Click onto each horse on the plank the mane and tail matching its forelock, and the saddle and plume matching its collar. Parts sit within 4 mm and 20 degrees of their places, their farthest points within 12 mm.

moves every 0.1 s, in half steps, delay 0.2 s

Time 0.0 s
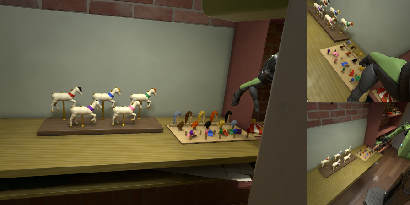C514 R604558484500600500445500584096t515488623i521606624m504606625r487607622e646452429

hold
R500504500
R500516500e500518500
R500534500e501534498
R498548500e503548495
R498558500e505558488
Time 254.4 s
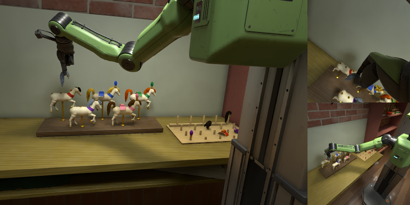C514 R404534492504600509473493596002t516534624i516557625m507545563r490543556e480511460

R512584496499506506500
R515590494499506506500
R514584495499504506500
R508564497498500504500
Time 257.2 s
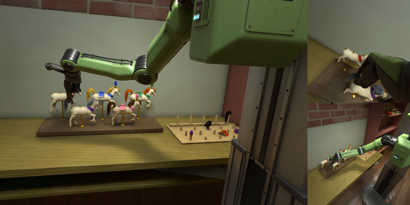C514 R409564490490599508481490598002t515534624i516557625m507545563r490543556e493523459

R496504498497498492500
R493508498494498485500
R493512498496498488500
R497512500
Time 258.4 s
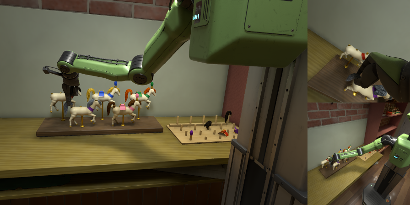C514 R408568491497600505478494597002t515534624i516557625m507545563r490543556e490523457

Rt500499500i500501500
Rt500498500i500502500
Rt500496500i499503500
Rt500496500i499503500
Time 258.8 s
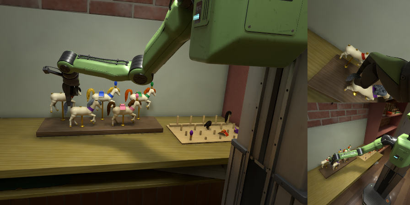C514 R408568491497600505478494597003t515533624i516558625m507545563r490543556e490523457

Ri499504500m500500501r500499501
Rm500499505r500498505
R500496500i500502500m500499504r500497506
R503482500502500499500t501500500i500501500m499499507r500498507
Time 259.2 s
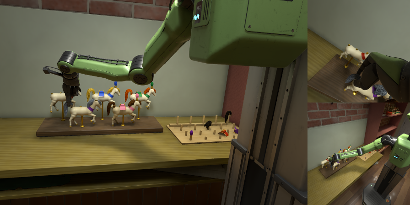C514 R408568490497600505478494597009t514529624i515562625m507545563r490543556e490523457

R507470502504502499500r500499505
R508476501r500500504
Rm500500502
R500498500m500500502
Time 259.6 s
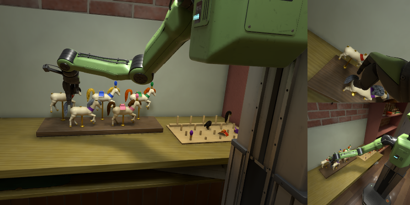C514 R408565491497600506479493597010t515529624i515564625m506543570r490540563e490522458

Rm500500502
Rm500500502
Rm500501502
Rt500504500i500495500
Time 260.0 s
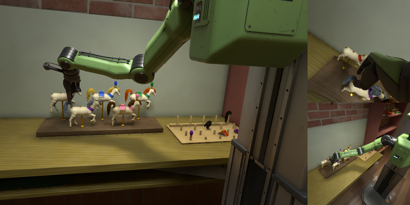C514 R409563491497600507479493598010t515529624i515564625m506543572r490540566e490522458

hold
Rt500504500i501495500
Rt500504500i501494500
hold
Rt499504500i500494500
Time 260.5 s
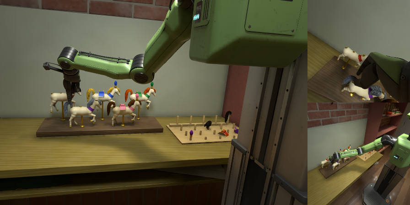C514 R409563491497600507479493598004t515533624i516560626m506544574r490540566e490522458

Rt500504500i501494499
Rt500504500
R500504500t500504500
R501510502t500504500i500499500
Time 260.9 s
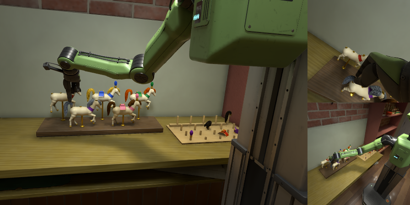C514 R409563491497600507479493598000t515536624i516554626m506544574r490540566e490522458

R502518503
R505524506t500505498i500495498
R507528510t501507498i501492498m500500498r500500498
R508536511499500498500t501512496i502487496m500500497r500500497
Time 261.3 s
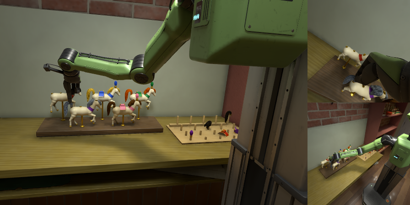C514 R409565491497600507479493598000t515540625i517552626m506544574r490540566e491522458

R510538513t501515495i503485494m500500497
R508538511m500500497r500500497
Rt500508498i500495498m500500497r500500497
Rt500508498m500500497r500501498
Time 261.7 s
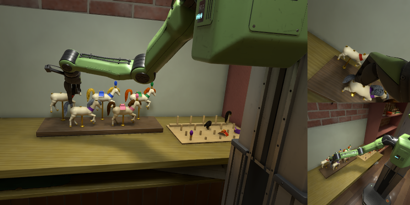C514 R409566491496600507479492597000t515540624i517550625m506544572r490540563e491522458

Rt501517495i501485494m500500497r500501498
R504524509
R501502502m500500497r500501497
R497492500499500496500t502512496i502489496m500500497
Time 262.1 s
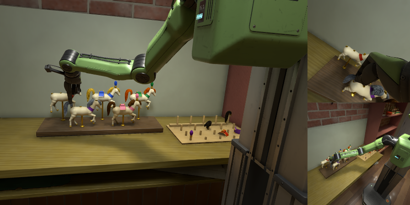C514 R409566491495600507479492597000t514541624i517552626m506544568r490541560e491522458

R499492498t501508498i501493498m500500499r500500499
Rt501502499i500501500m500500503r500499503
Ri500501500m500500506r500499505
R501498502m500500506r500499506
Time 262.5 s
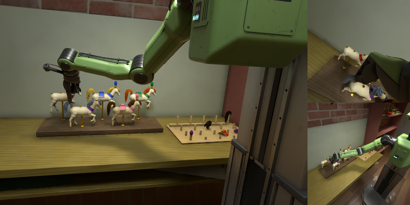C514 R409565491498600507479493598000t514541625i517550625m506544565r490542557e490522458

Rt501505499i500499500m500500505
Rm500500503r500499503
R498500501t501508498i500496499m500500502
Rt502516495i502486495m500500497r500500498
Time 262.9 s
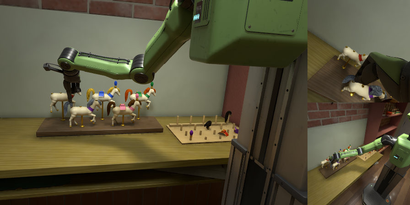C514 R409564491498600507479493597000t514539625i517550625m506544571r490541563e490522458

Rt502515495i502486495
Rt501507498i501494498r500500497
Rt501503499i500499500m500500497r500501497
Rt501502499m500499500r500501500
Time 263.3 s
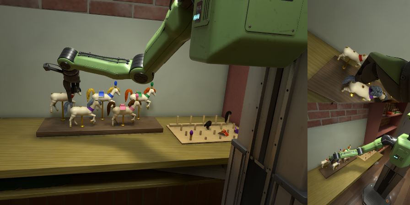C514 R409564491498600507479493597000t514541625i517551625m506544570r490540563e490522458

R502496499t501502499i501500500m500500501r500500501
R502480499502500499500t501496499i500507501m500500503r500500503
R502462496504500499500t501485500i499519502m500500504r500499503
R509450478506492498500t501480499i498525501m500500504r500500503
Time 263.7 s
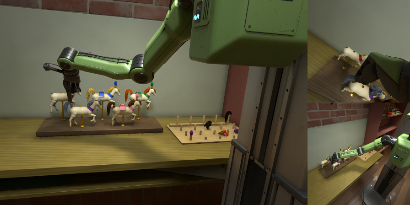C514 R409564491498600507479493597000t514540625i517551626m506543570r490541562e490522458

R520448460509484496500t501482500i499516499
R526450448511476494500i499511497
R527458450512476496500t500496500i499505498r500500501
R522472459508480497500
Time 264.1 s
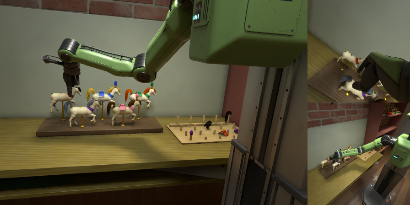C514 R412553486499599512471488595022t515520624i516571626m506543574r490541565e492521460

R513482470504488499500
R504492485502494499500t500501500i500499500
R501498494i500499500
hold
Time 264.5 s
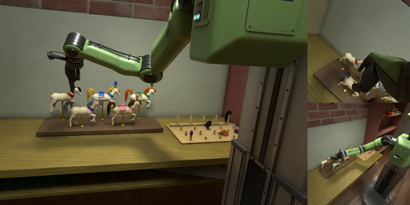C514 R416548479498598518459483590027t515518624i515576625m506543574r490541566e498522463

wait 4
R500500497
hold
hold
hold
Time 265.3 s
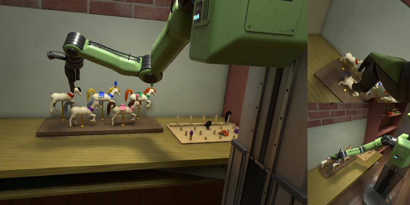C514 R416548478499598517459484590025t515519624i515575625m506543574r490541566e498522463

B497500499
B490500496
B479500492
R506496501 B468500487
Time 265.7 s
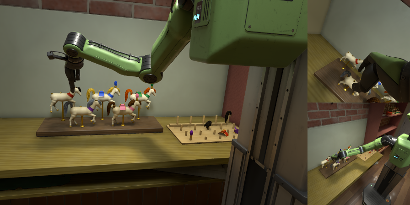C514 R416548478499598517459484590025t515519624i515575625m506543574r490541566e498522463

B459501483
B450501479
R503498500 B443501478
B437501478
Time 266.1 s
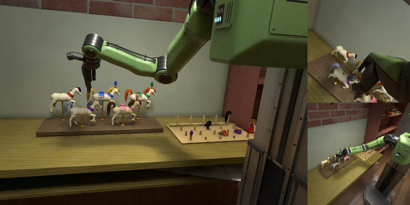C514 R435548486500598518463484591025t515519624i515575625m506543574r490541566e513522466

B433502475
B431502474
B430502474
R500500500 B431502476
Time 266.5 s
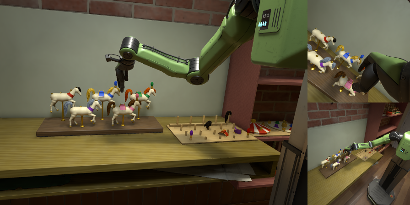C514 R465548496501598518468484593025t515519624i515575625m506543574r490541566e545522473

B433502476
B437501478
B443501480
B450501482
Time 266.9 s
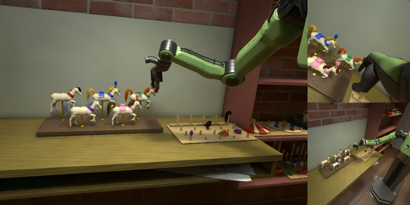C514 R508548507502598517476483596025t515519624i515575625m506543574r490541566e582522477

B459501484
B469501489
B479500493
R494502498 B490500497
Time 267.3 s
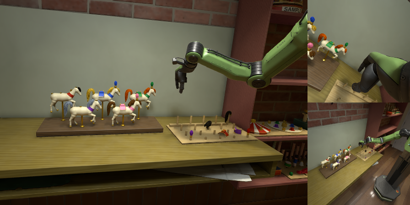C514 R535547512502598517481483597025t515519624i515575625m506543574r490541566e609522478

hold
hold
hold
hold
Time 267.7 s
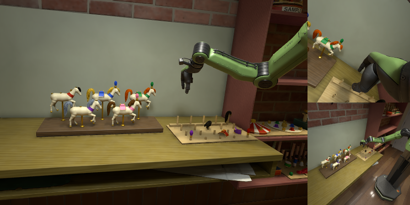C514 R540548513503598517482484597025t515519624i515575625m506543574r490541566e616522478

hold
hold
hold
R502514488500494497500
